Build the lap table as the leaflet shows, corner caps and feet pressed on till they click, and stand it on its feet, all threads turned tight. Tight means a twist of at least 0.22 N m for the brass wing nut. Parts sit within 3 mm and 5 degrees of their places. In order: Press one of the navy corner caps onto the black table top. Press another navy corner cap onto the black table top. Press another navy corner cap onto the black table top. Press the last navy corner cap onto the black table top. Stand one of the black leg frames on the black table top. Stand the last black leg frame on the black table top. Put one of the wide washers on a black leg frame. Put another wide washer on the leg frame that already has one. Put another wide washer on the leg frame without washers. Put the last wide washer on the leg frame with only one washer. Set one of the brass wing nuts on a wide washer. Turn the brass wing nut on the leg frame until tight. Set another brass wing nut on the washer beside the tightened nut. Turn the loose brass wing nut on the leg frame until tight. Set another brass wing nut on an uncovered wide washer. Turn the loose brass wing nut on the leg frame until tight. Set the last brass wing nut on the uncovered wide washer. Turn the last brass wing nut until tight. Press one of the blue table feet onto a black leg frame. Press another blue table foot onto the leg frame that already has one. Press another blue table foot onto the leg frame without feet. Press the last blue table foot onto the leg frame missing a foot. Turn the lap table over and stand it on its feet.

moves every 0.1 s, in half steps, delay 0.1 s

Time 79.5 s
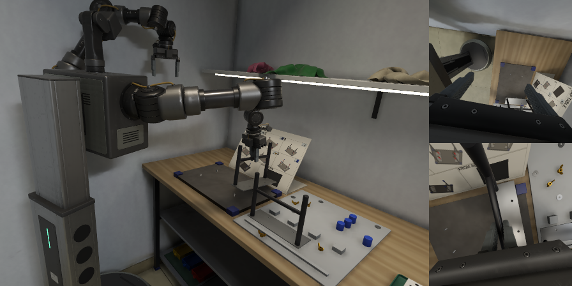C517 R551604532515598511564499423014e545520465 L439515574500600500583500556110e374452556

R397496576502500499500e476484592
R399496575502500499500e468484598
R399498575502498499500e457472603
R397496576503498498500e450474603
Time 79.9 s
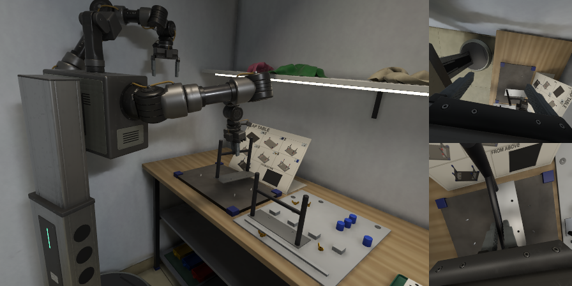C517 R530603549516598512564499423014e540516485 L439516574500600500583500556110e374452556

R397496576503500498500e446482598
R399494575503500498500e439492598
R402496573505500497500e436496591
R407498569e431500587
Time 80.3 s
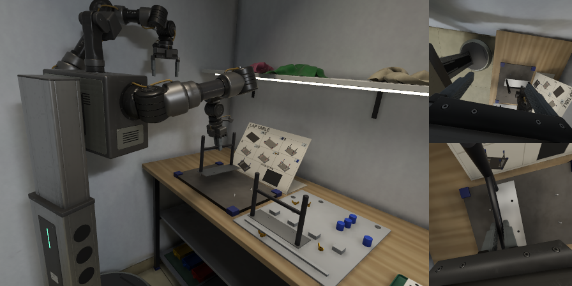C517 R509603565518597514564499423014e529512507 L439516574500600500583500556110e374452556

R422506556503500498500e440506571
R445512540e455512551
R470522521e474518530
R490524507e490520514
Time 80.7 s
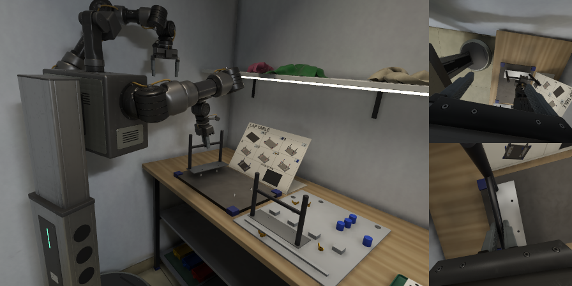C517 R494606577519597516563500423014e517513522 L438516574500600500583500556110e374452556

R500516500502500499500e499510503
R501508497
hold
hold
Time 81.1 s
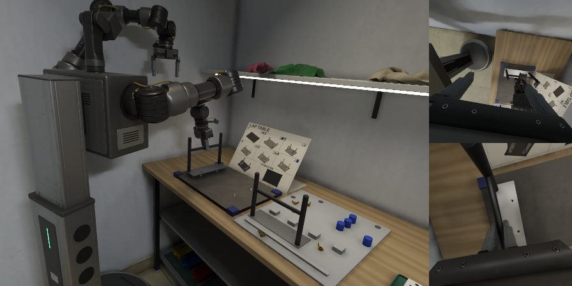C517 R494609577520597517563500423014e516516524 L439516574500600500583500556110e374452556

hold
hold
hold
hold
hold
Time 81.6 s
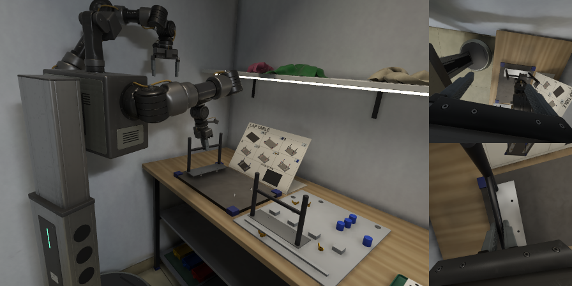C517 R494609577520597516563500423014e516516524 L439516574500600500583500556110e374452556

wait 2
R498500501
R498502501
R498506501501500502500
R498506501
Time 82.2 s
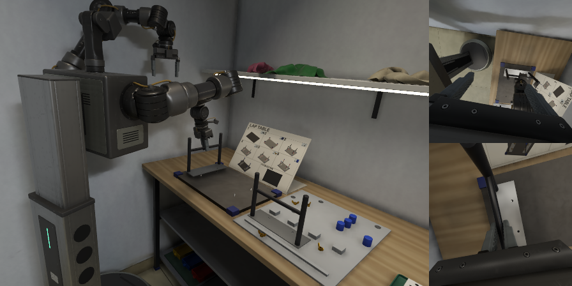C517 R494610577520597516563500423014e516517524 L439516574500600500583500556110e374452556

R498508501
R497508499
R499508498
R499506498
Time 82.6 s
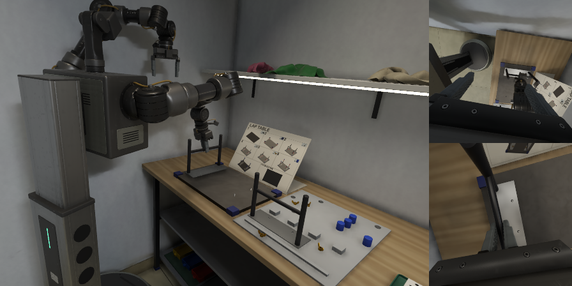C517 R494612577519597517563501423014e516518525 L439516574500600500583500556110e374452556

R500506500
R500506500
R499504498
hold
